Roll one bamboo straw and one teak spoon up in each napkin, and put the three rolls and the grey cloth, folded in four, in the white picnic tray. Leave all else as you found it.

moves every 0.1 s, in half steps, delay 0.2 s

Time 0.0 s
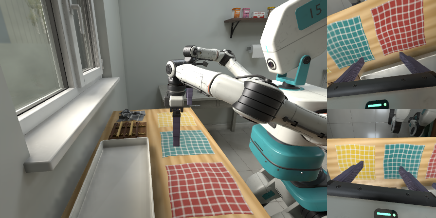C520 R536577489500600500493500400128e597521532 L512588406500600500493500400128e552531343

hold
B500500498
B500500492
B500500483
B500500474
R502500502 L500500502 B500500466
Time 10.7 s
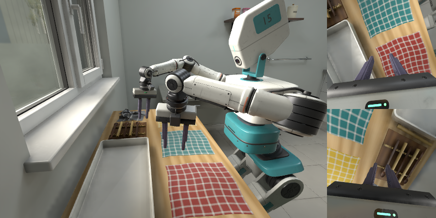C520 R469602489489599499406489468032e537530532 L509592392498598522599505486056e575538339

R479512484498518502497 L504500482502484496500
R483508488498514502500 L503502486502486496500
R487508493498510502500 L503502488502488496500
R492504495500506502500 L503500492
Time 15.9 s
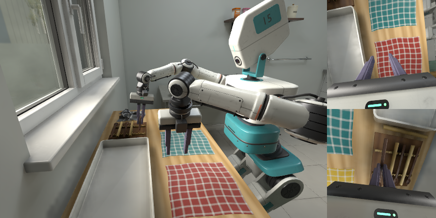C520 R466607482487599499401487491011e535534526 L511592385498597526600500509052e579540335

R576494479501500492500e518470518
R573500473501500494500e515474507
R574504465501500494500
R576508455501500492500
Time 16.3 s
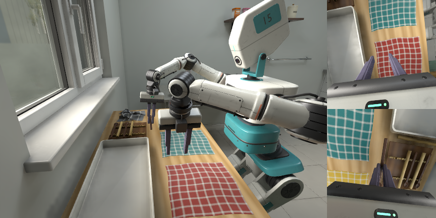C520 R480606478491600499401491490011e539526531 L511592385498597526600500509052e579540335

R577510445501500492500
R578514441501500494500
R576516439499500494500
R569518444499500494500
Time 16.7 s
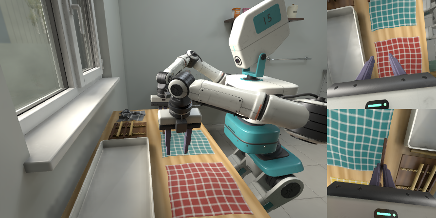C520 R499608467496600500401496490011e541522529 L511592385498597526600500509052e579540335

R559518451501500494500e503492464
R546518462
R533518473
R519520486498500498500
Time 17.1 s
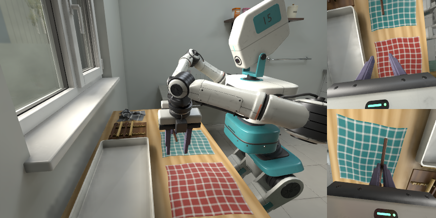C520 R514611455499600500400499491011e542520522 L511592385498597526600500509052e579540335

R511520493
R506522497
R504522498
R502520498
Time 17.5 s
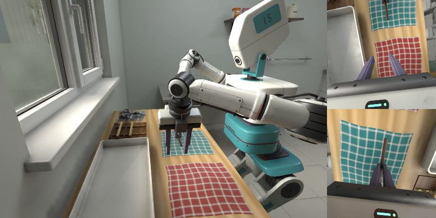C520 R518616452500600500400500491011e541520518 L511592385498597526600500509052e579540335

R502514498
R502508500
hold
hold
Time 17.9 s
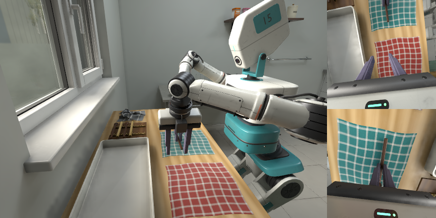C520 R518620452500600500400500491011e540522517 L511592385498597526600500509052e579540335

hold
R500500500
R500504500
R500506500
R500506500
R500504500
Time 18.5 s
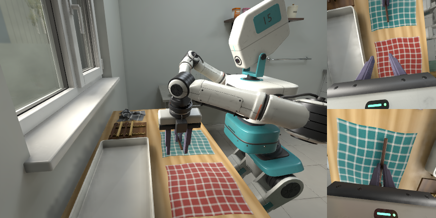C520 R518620452500600500400500491011e540522517 L511592385498597526600500509052e579540335

hold
hold
R500500500500500500512
hold
hold
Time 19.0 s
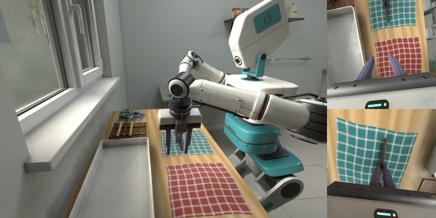C520 R519621452500600500400500491011e540523517 L511592385498597526600500509052e579540335

hold
hold
hold
hold
hold
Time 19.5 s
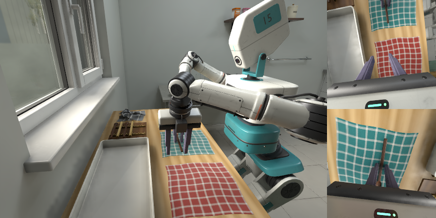C520 R519621452500600500400500491023e540523517 L511592385498597526600500509052e579540335

R500490500
R500478500
R500470500
R500468500
R498470500
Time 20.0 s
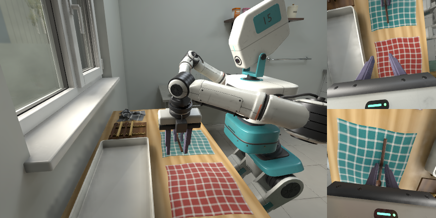C520 R518619452500600500400500491023e541522518 L511592385498597526600500509052e579540335

R496474504
R483476514500500502500
R467476527500500504500
R450476540499500506500e508492527
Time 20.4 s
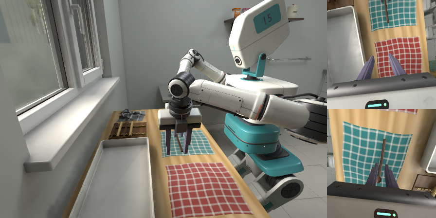C520 R518612452500600500400500491023e542519519 L511592385498597526600500509052e579540335

R435478548499500508500
R427478555499500508500
R420482559501500510500
R419486555501500510500
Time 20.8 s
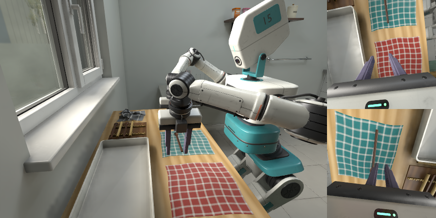C520 R510608459496600499401496491023e543518525 L511592385498597526600500509052e579540335

R421488549499500510500
R428494540499500510500
R433498530499500510500
R434500522499500508500e491514493
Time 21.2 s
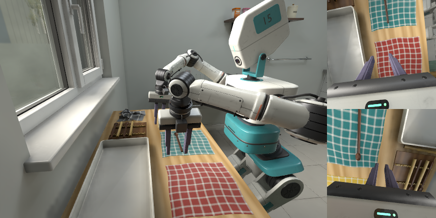C520 R490603472489599498401489490023e542521532 L511592385498597526600500509052e579540335

R432504522501500508500
R430506518501500510500
R430508516499500510500
R434508514499500510500
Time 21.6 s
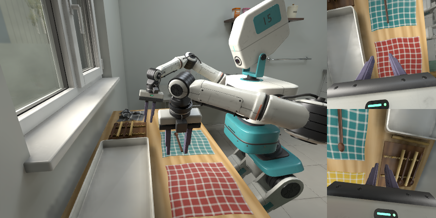C520 R475603478483599498402483490023e540525531 L511592385498597526600500509052e579540335

R439510510499500508500
R449510507499500506500
R459512506499500506500
R472516503
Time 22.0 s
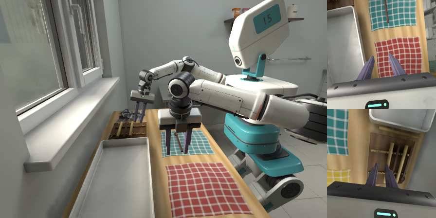C520 R462605481477597498403477490023e536532528 L511592385498597526600500509052e579540336

R480518500
R488520499
R492520499
hold
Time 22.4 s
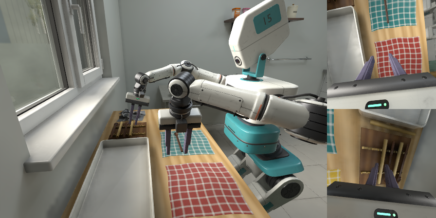C520 R454608483475597497404475491023e534537525 L511592385498597526600500509052e579540336

hold
R500500500
R500500500
hold
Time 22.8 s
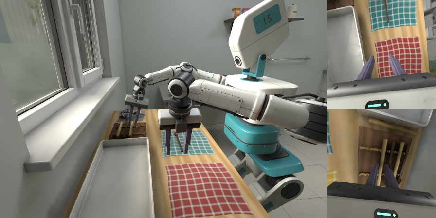C520 R453611482474597497404474491023e533538524 L511592385498597526600500509052e579540336

R498504500
R498508500
R498514500
R496516500
R496516500
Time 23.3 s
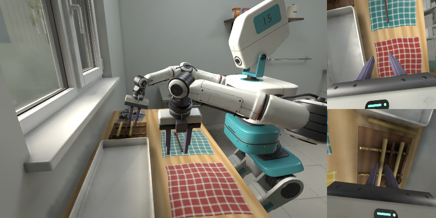C520 R452612482474597497404474491023e533539524 L511592385498597526600500509052e579540336

R496514500
R496512500
R498510500
hold
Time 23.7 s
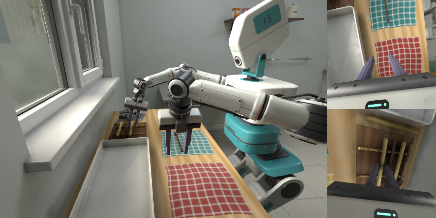C520 R451616482474597498404474491023e532541523 L511592385498597526600500509052e579540336

hold
hold
R500500500500500500497
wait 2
R500500500500500500497
